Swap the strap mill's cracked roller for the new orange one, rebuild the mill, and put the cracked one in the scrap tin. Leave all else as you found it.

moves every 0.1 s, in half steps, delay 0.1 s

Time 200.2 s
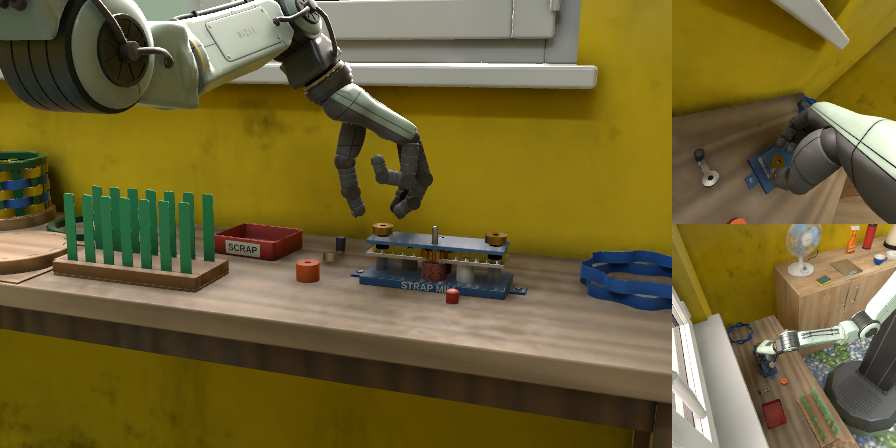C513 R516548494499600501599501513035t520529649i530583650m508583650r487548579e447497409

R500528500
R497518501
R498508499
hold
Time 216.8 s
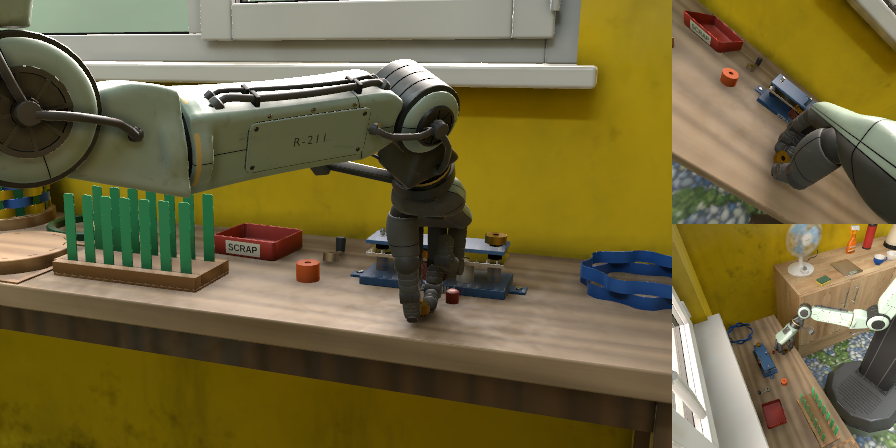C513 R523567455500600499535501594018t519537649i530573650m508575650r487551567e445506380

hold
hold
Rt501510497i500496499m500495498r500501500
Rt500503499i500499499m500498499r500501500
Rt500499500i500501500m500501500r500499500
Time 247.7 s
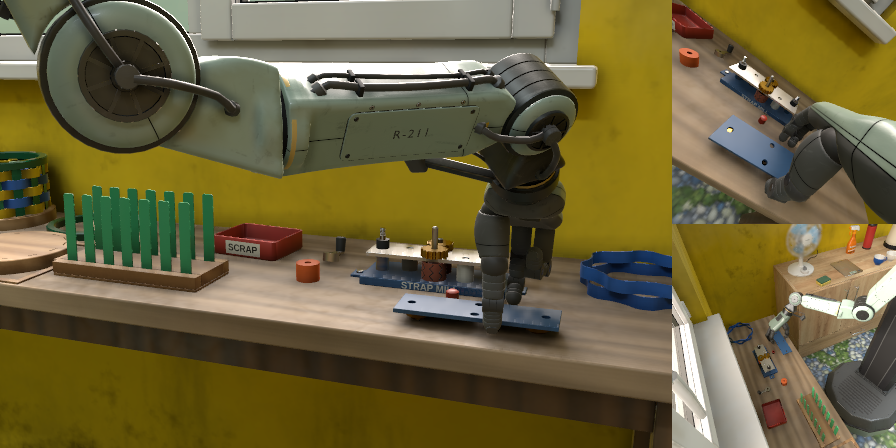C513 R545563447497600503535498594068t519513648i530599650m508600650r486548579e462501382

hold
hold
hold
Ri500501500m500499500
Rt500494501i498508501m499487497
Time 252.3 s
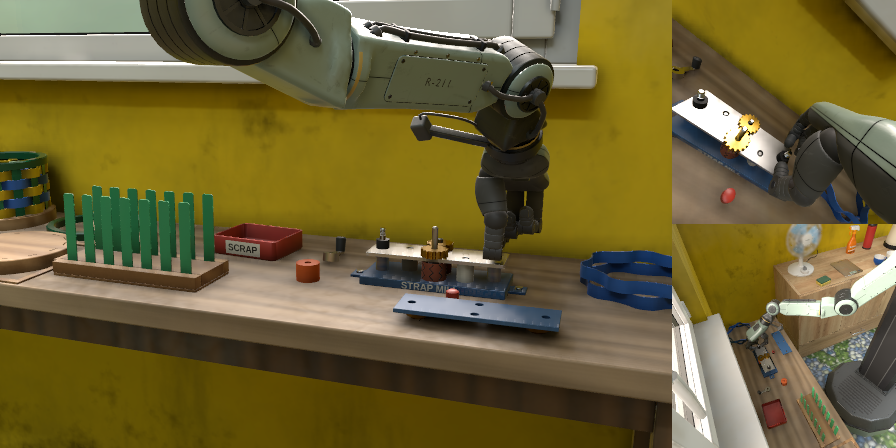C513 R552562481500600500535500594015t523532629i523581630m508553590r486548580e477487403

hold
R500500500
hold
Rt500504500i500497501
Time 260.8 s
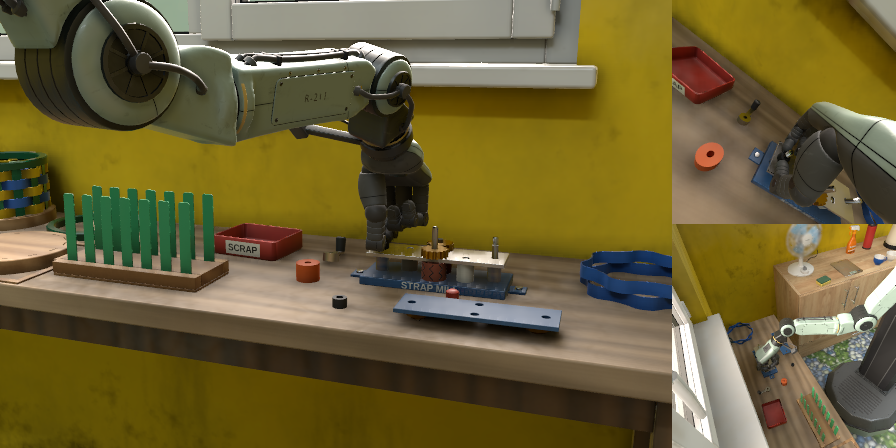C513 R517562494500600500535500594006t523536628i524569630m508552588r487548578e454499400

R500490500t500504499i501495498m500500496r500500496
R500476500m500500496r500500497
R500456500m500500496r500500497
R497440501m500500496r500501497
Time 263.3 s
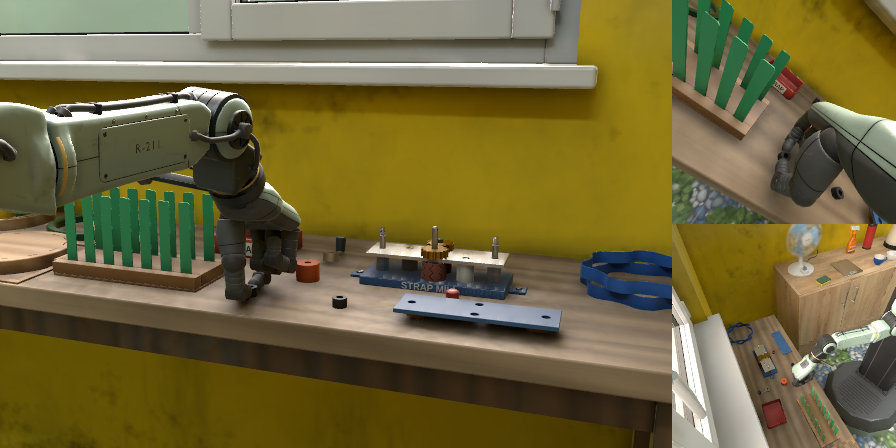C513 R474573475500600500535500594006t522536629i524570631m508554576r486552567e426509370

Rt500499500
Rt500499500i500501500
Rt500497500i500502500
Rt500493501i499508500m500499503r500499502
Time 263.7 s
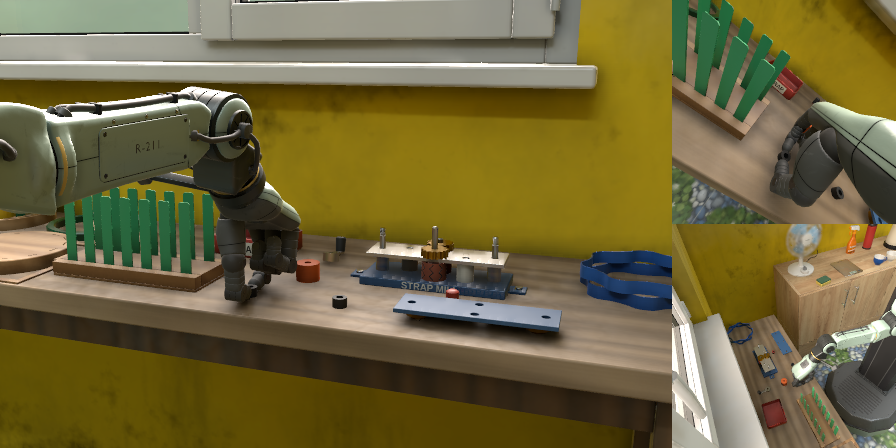C513 R474573475500600500535500594009t522534629i525571631m508554576r486552567e426509370

Rt500493500i498512499m500498508r500497507
Rt500497499i498512499m500498509r500497508
Rt500501499i499506499m500499508r500498508
Rt500503500i500500501m500500506r500499505
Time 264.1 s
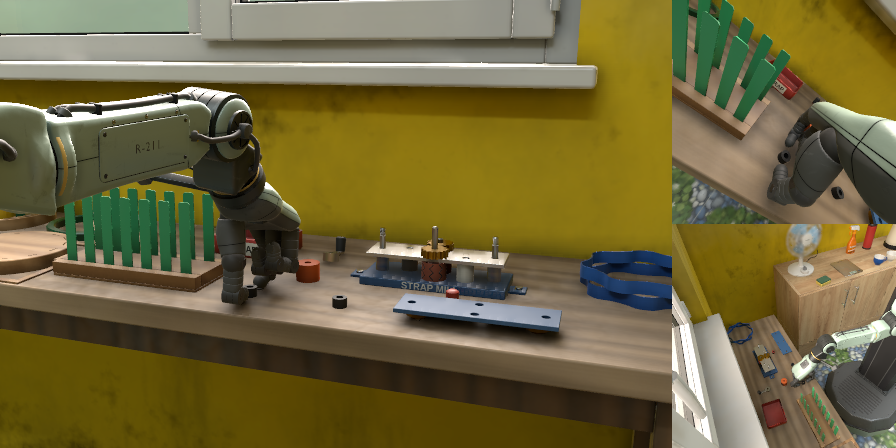C513 R474573475500600500535500594020t522529628i523584630m508552585r487549576e426509370

Ri500497500r500500504
Rt500502500i500497500r500500502
Rm500501501
R500498500t500498500i500502500
R500488500t500494500i499506500
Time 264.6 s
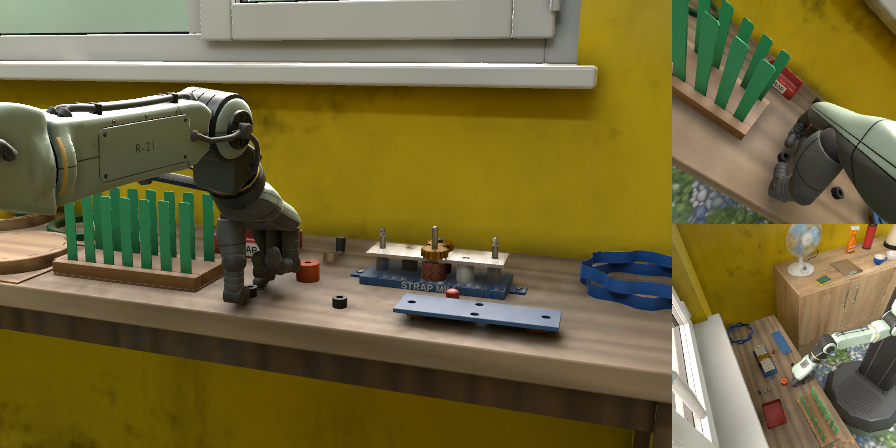C513 R474573475500600500535500594016t522532629i523581630m508552589r487548579e426509370

R502472501500502500500t500493500i499507500
R529462504500512500500
R566458508500524500500t500498500
R588458513500536500500
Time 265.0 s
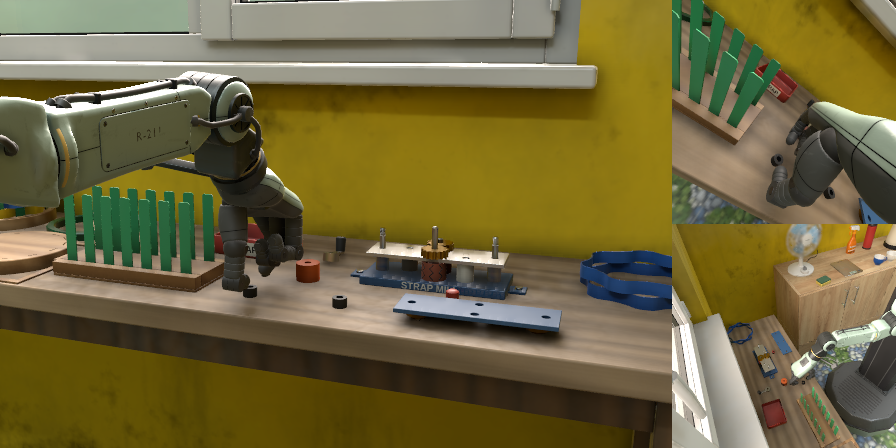C513 R478566476500600500541500591027t522525629i522588630m508553589r487548579e428508373

R595460514500546500500
R594462511501548498500
R594460511501550498500
R593462513499550497500
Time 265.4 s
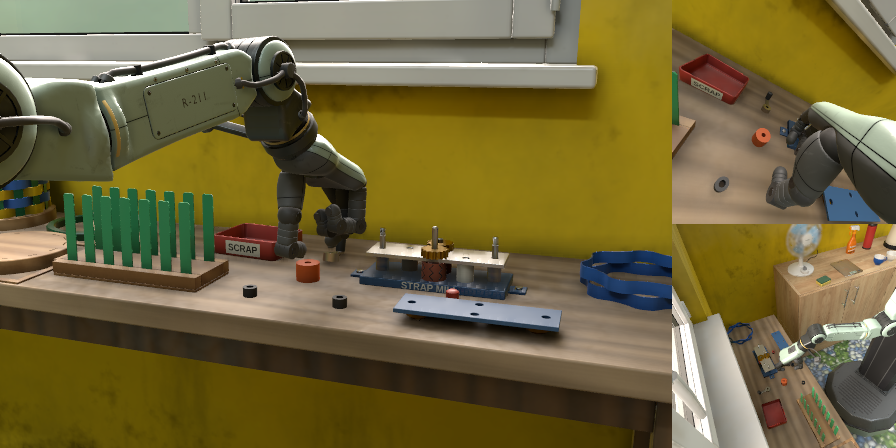C513 R499558478500600501569499572027t522524629i522588630m508553589r487548579e435507383

R595466514499550497500
R597470513499550497500
R597478513499548497500
R585506511499542497500
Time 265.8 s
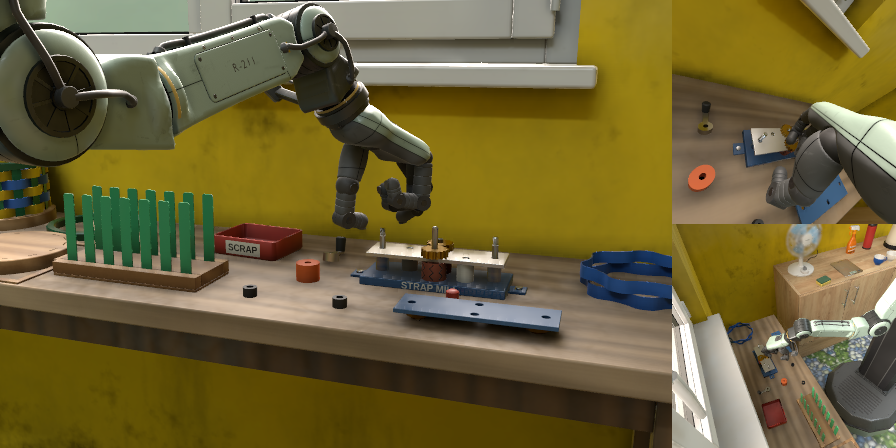C513 R520550481501600501591499541027t522524629i522588630m508553589r487548579e446502396

R565540509499536497500
R536552505501522498500
R511548501501508498500
R500536500
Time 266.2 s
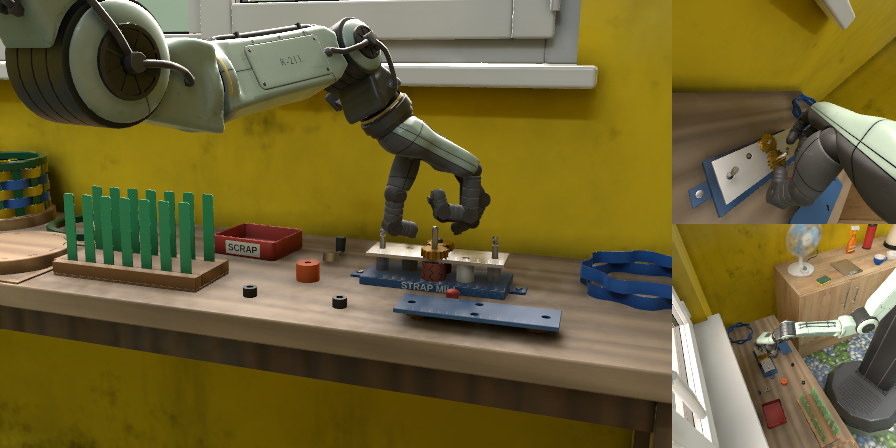C513 R532558483501600500598499520027t522524629i522588630m508553589r487548579e451498403

R497522501
R499512502
R500504500
hold
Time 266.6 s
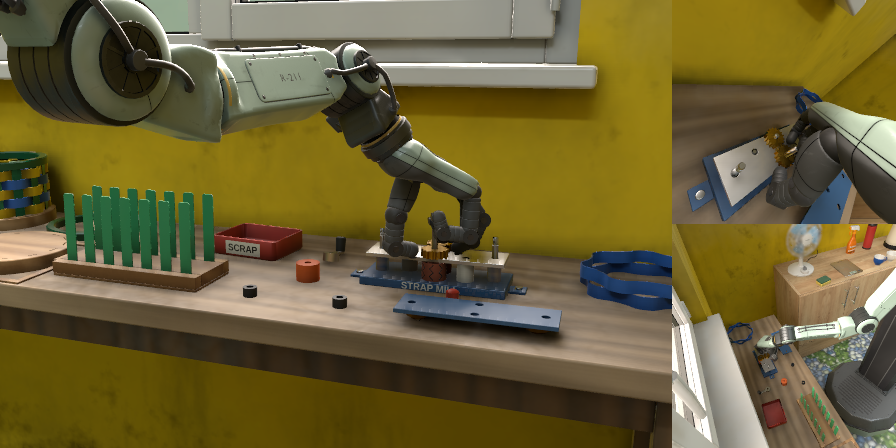C513 R532562483502600501598498520027t522524629i522588630m508553589r487548579e451498403

Ri500500501
Rt500501500i500499501
Rt500505500i500496500
Ri501495500
Rt500504500i501495500
Rt500502500i501495500
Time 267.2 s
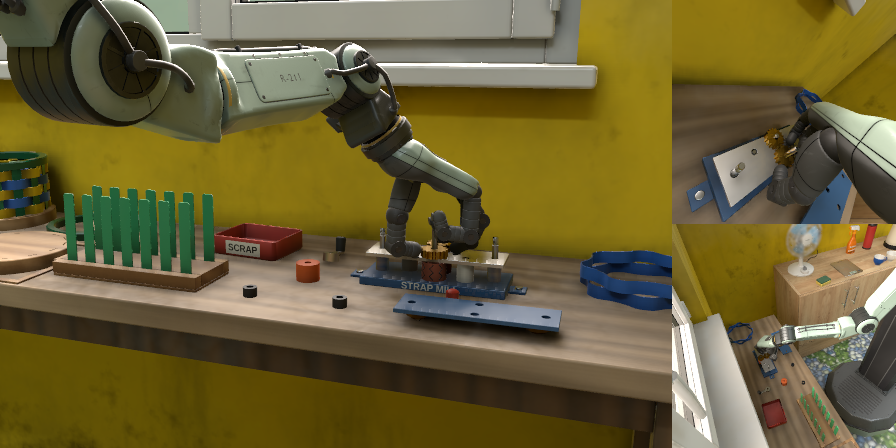C513 R532562483502600501598498520021t522529629i523584630m508553589r487548579e451498403

Rt500502500i500495500
Rt500502500i500495500
R500502500t500503500i500499500
Rt501504498i501496498m500500499r500500499
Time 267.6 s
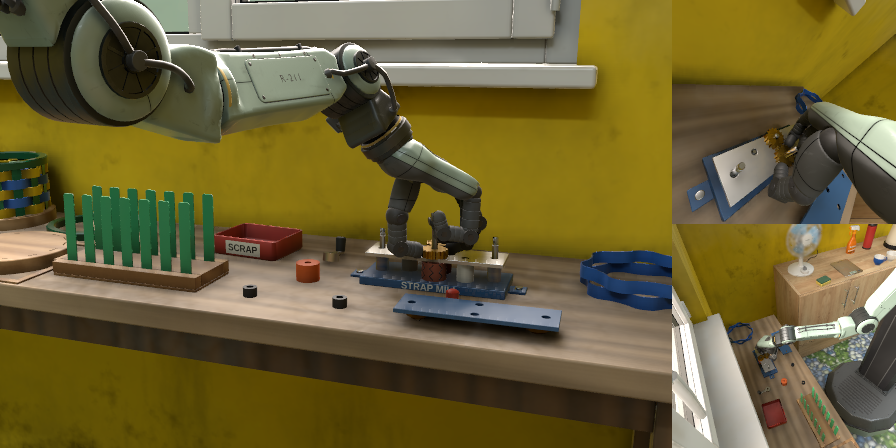C513 R532562483502600501598498520016t522531629i523579630m508553589r487548579e451498403

Rt501511496i502489495m500500496r500500497
Rt502516493i503483492r500500496
R500492500t501516494m500500496
R500484500t501518493i503482492m500500496r500500497
R500472500m500500496r500500497
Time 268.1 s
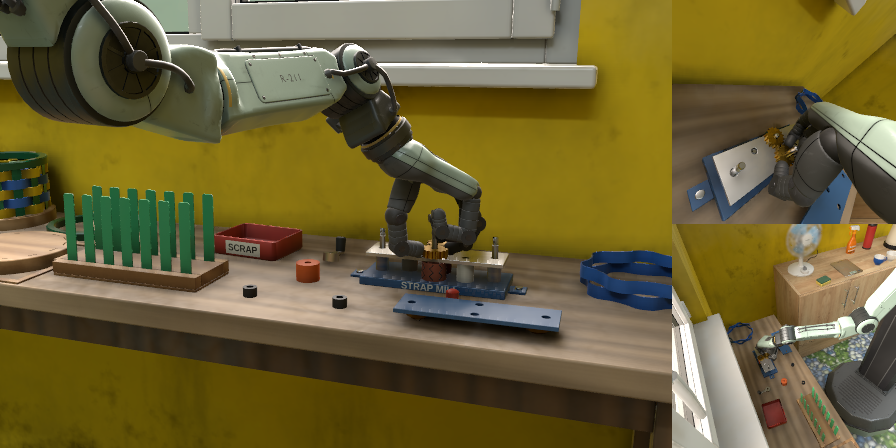C513 R532562482502600501598498520014t523533628i523578630m508553584r487548575e451499403

R500458500m500500496r500500497
R500448500m500500496r500501497
R497444501
R472464494500494500500i504481491m500500497r500501497
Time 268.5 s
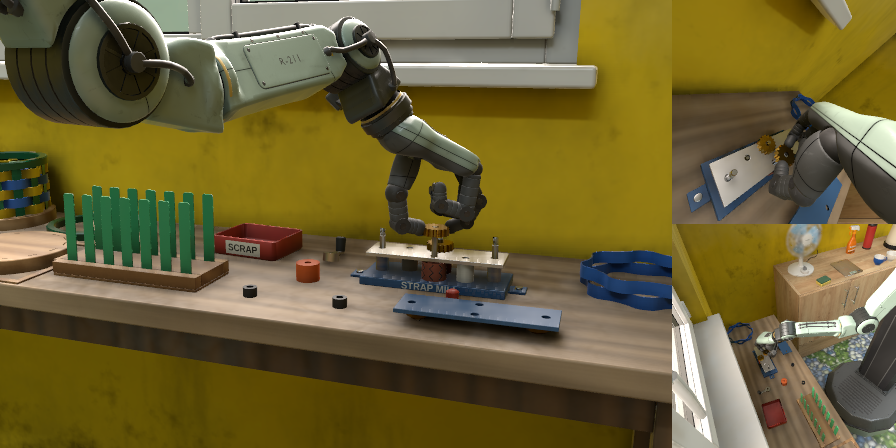C513 R532552482502600501598498520013t523533628i523578630m508553579r487549571e451499403

R438494485500486500500
R415520480498478499500m500501498r500501497
R412532478500472500500
R414540479500470500500
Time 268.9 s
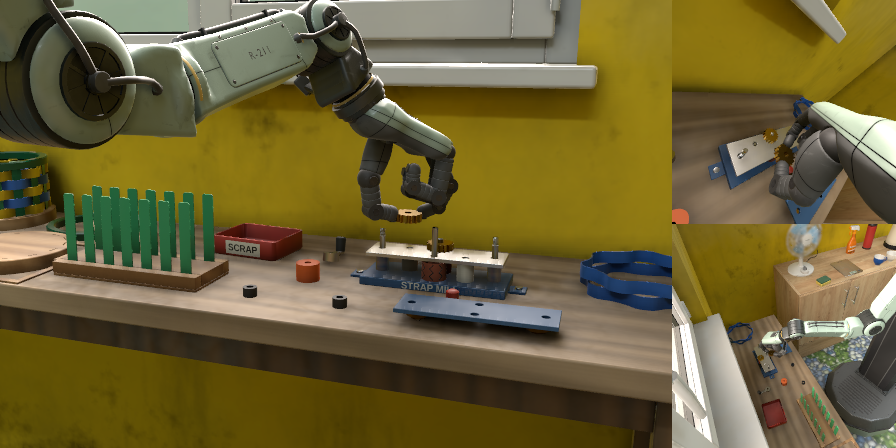C513 R518552479503600501595497532013t522533628i525578631m508554576r487550568e441504392

R415544480499472502500
R417544481499472502500
R417544481502472501500
R419540482502472501500
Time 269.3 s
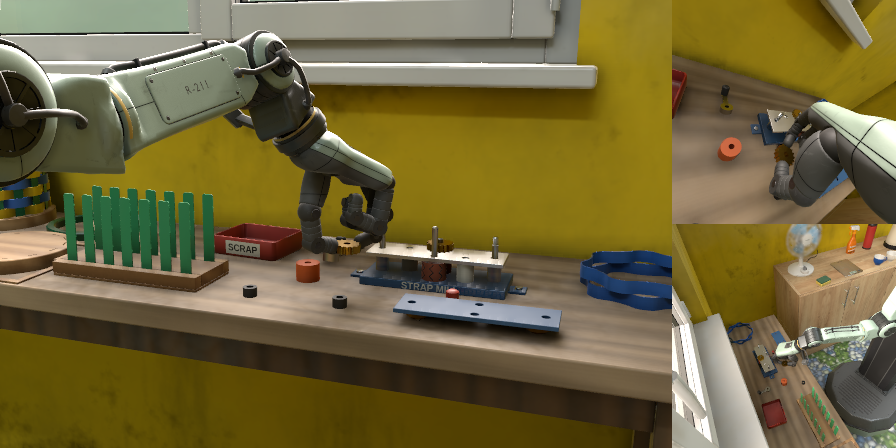C513 R499561475502600501585498552014t522533629i525578631m508554576r487551567e431508378

R423538482499470502500
R440532484499474502500
R462524491502480501500
R481520497502488501500
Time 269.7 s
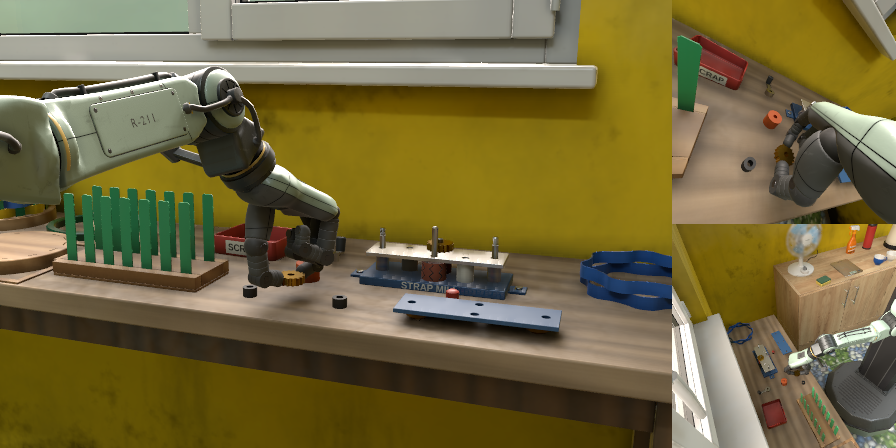C513 R484569472502600501573497569014t522533629i525578631m508554576r487551567e426509369

R495518497
R500512500
R500508500
Rt503517493i502481490r500501500
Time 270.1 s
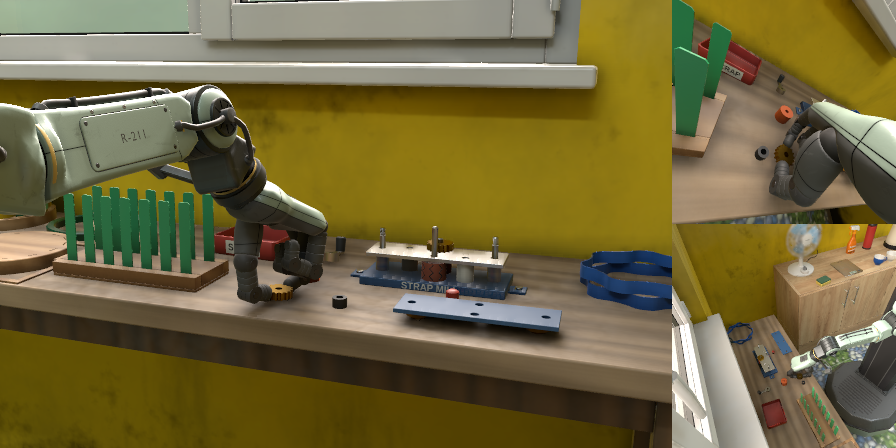C513 R483572471502600502570497571014t522533629i525578631m508554576r487551567e425509369

hold
hold
Rt501511496i501488495
Rt499502499i500498499
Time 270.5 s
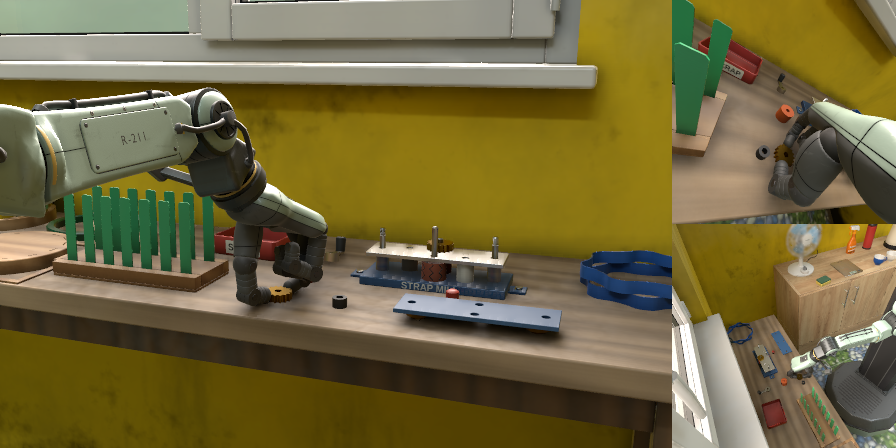C513 R483573471502600502570498571014t524533629i524578631m508554576r487551567e425509369

R500500500t499500500i501500500
Rt499499500i501501500
Rt500498500
Ri500501500
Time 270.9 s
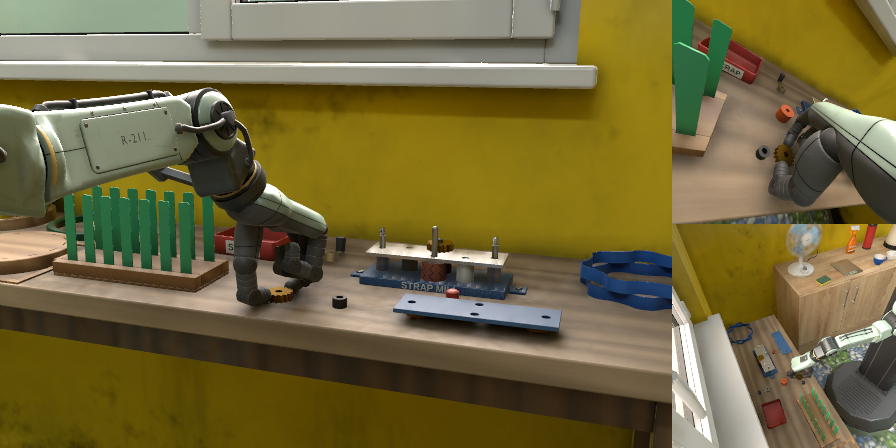C513 R483573471502600502570497571016t523532629i525580631m508554576r487551567e425509369

Rt500495500i500504499
Rt499492500i498509499m500499505r500498505
Rm500498509r500497508
Rt500498500i498504500m500498509r500497508
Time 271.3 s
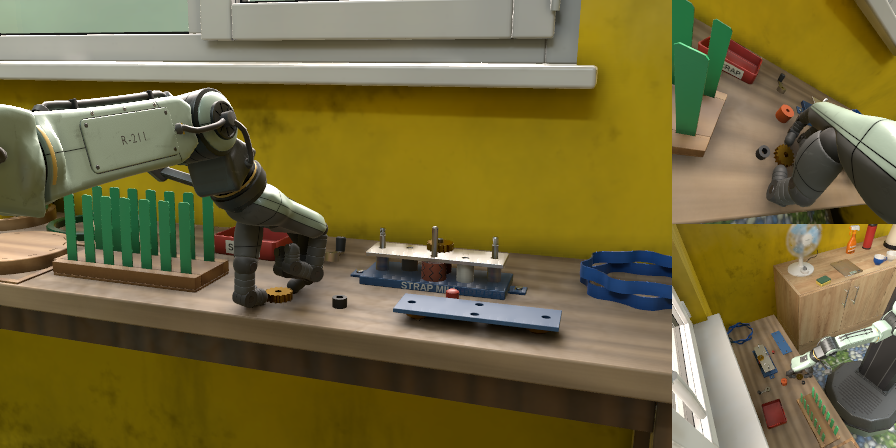C513 R483573471502600502570498571027t522524629i523588630m508553581r487549572e425509369

Ri499500500m500500507r500499506
Rt500501500m500501505r500500504
hold
Rr500500502
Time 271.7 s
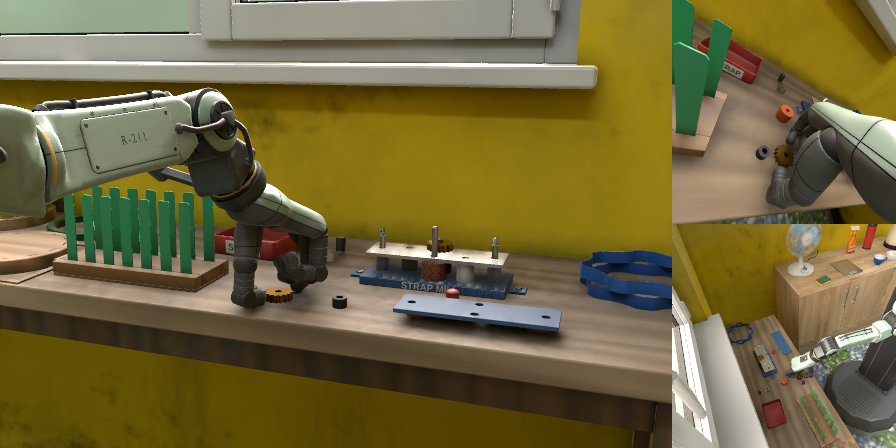C513 R483573471502600502570498571027t522525629i522588630m508553589r487548579e425509369

hold
R500496500
R500482500
R512468504500502500500
R538460513500510500500
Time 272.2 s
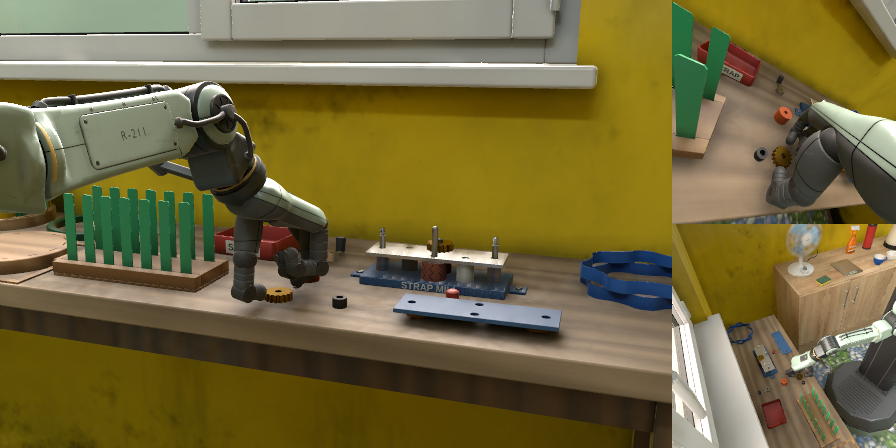C513 R484569472502600502571497571027t522525629i522588630m508553589r487548580e426509369

R560458523499518502500
R575464529499524502500
R582470530498528499500
R582474532498530499500
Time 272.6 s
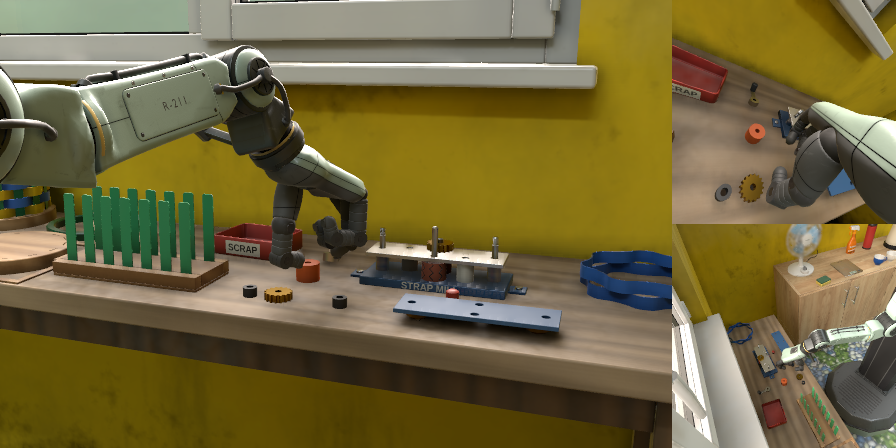C513 R499561477501600501582498557027t522525629i522588630m508553589r487548580e433507381

R582474532501530498500
R583474530501528498500
R583478530498528499500
R585480531498528499500
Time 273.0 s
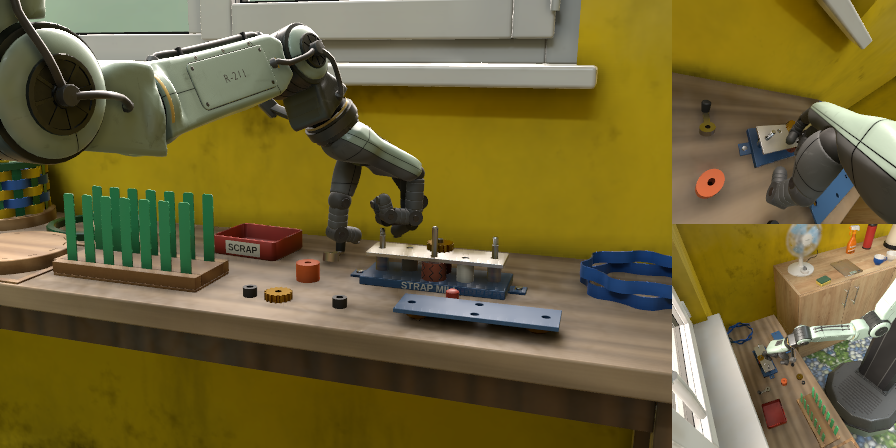C513 R518556484501600501593499538027t522525629i522588630m508553589r487548580e444502396

R582488530501526498500
R575502529501524498500
R556520523501518498500
R528534510
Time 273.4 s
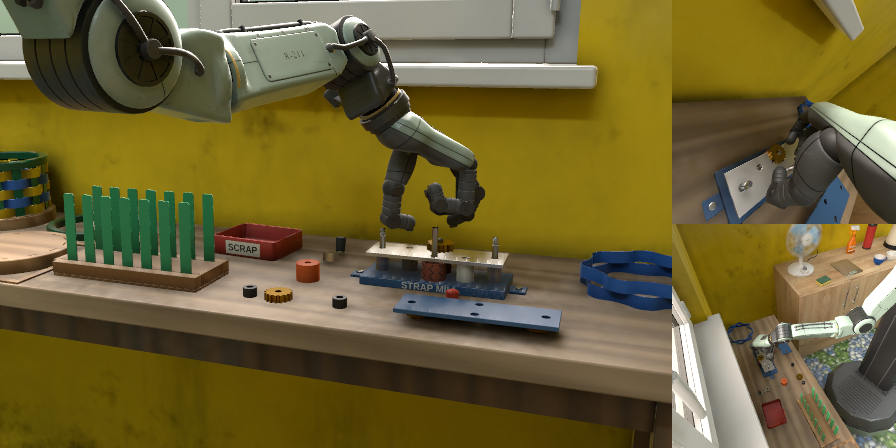C513 R534556490501600500598499520027t522525629i522588630m508553589r487548580e455495409

R506538501
R496528498
R497516501
hold
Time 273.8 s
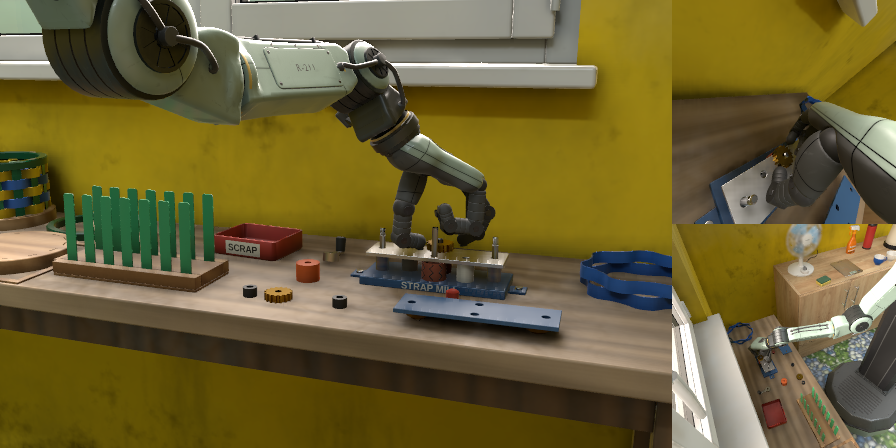C513 R535562490502600501598498520027t522525629i522588630m508553589r487548580e456494410

hold
hold
R498502499t500503500i500497500
Rt500505500i500495500
Rt500505500i500495500
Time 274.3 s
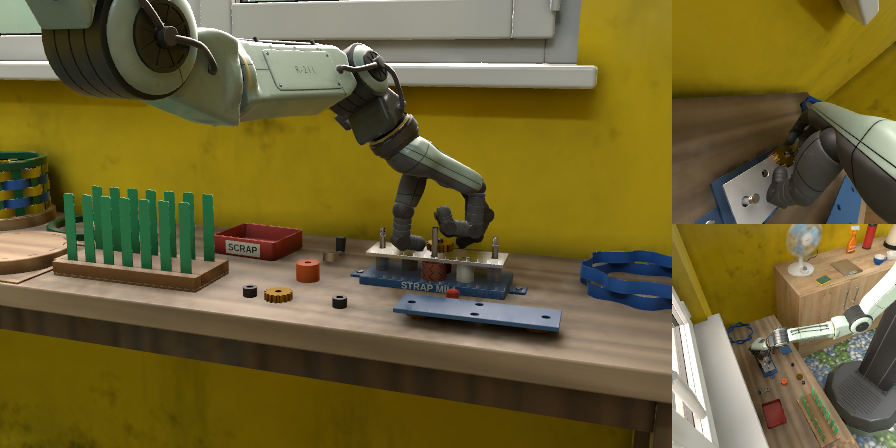C513 R535562490502600501598498520023t522527629i522585630m508553589r487548580e456494410

Ri500495500
Rt500502500i500495500
Rt500502500i500495500
Rt500502500i500495500
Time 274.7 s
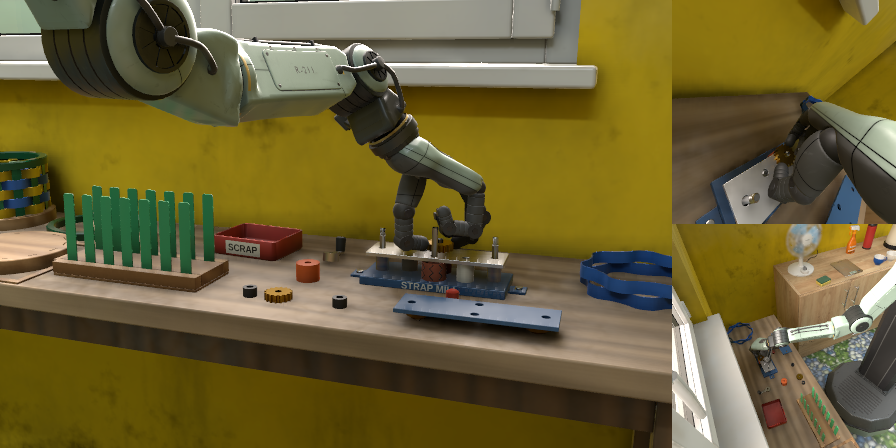C513 R535562490502600501598498520016t522531629i523579631m508553589r487548580e455494410

Rt500503500i500501500
Rt501504499i501495498m500500499r500500499
Rt501511496i502488495m500500496r500500497
Rt502517493i503482491r500500496
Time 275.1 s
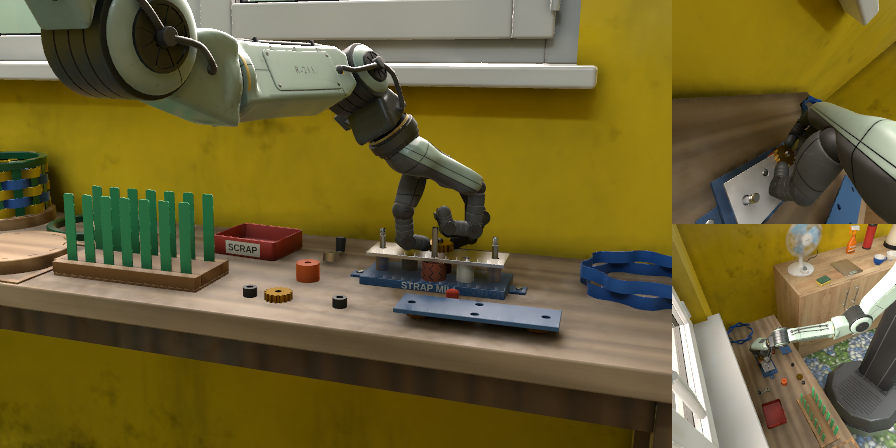C513 R535562490502600501598498520014t522532628i523578630m508553588r487548579e455494410

Rm500500496r500500496
R500496500t502519493i503481492m500500496r500500496
R500488500m500500496r500500497
R500476500i504481491m500500496r500501497
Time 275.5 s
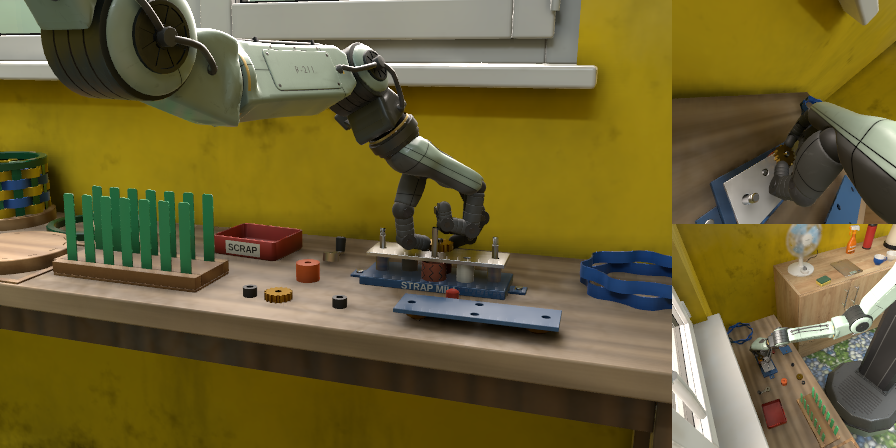C513 R535561490502600501598498520013t522533629i523577631m508553582r487548573e455494410

R500460500m500500496r500501497
R489450494500498500500
R465454481498492499500m500500497r500501497
R442470469498486499500
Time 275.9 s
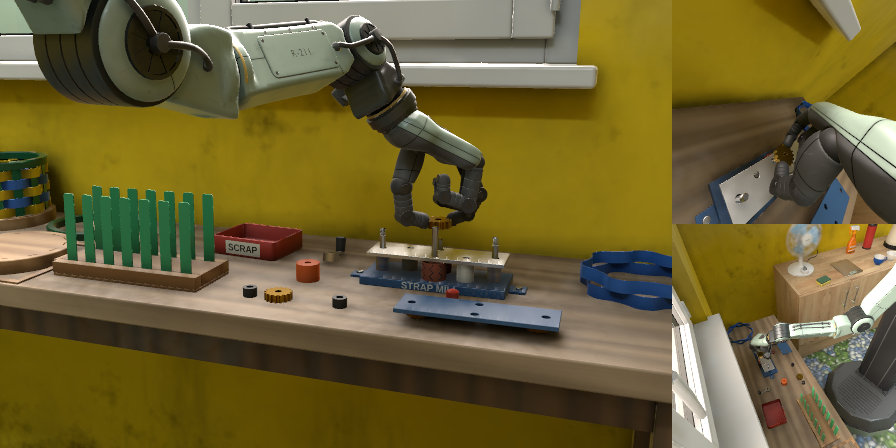C513 R532552489502600501597497523013t522533629i525577631m508553578r487549570e452497406

R426496461499480502500m500501498r500501498
R417520456499476502500
R418532454500476500500r500502499
R420536455500476500500
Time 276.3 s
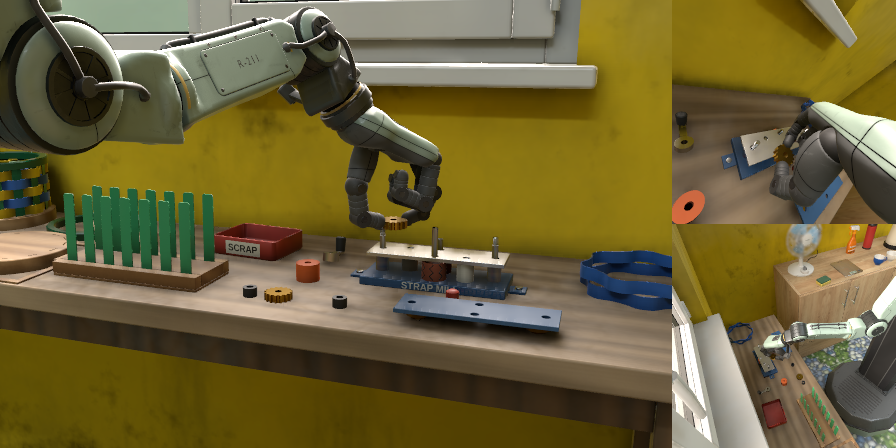C513 R514554479503600501592497539013t522533629i525577631m508554576r487551568e440505391

R420538458499476502500
R422542459499476502500
R430546461499476502500
R443546467501478503500
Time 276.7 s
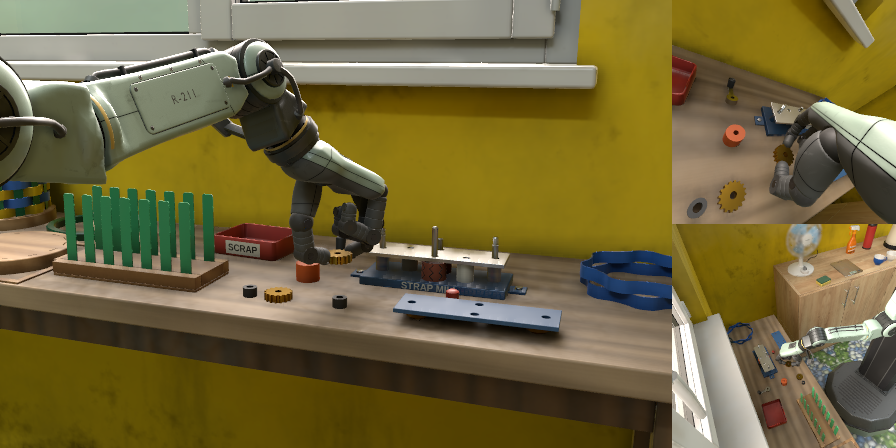C513 R497564470502600501583498555013t522533629i525577631m508554576r487552568e429508375

R465540481502482501500
R484534492500486500500t503518491
R496524498
R500516500
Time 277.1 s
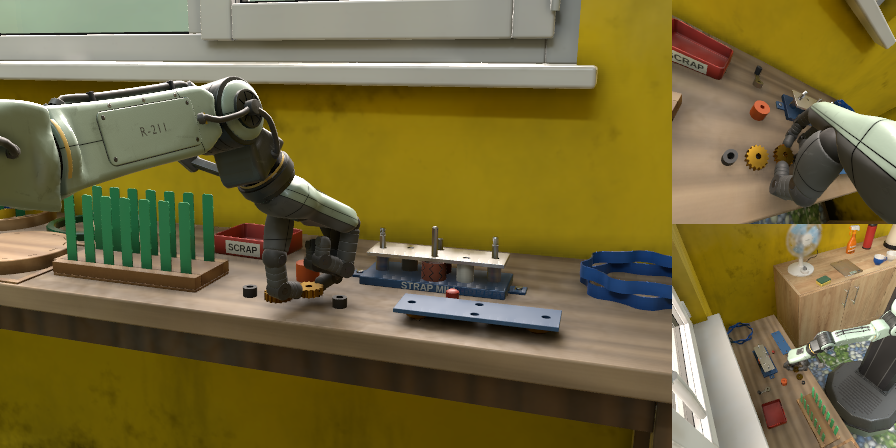C513 R492571467502600501577498563013t522533629i525577631m508554576r487552568e427509370

R500510500
R500506500
hold
hold
